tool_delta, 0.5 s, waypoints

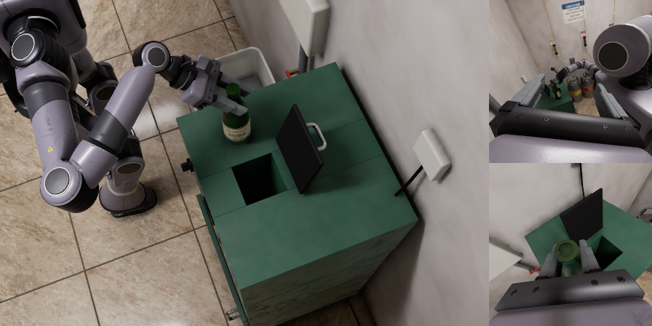R -49 1036 572, 81 57 -15, -18 0 -98, 35. L -338 750 1049, 11 7 -99, -92 39 -8, 94. Camera 1203, -4 92 38, 100 4 0

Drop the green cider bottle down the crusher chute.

R528527502494500504465
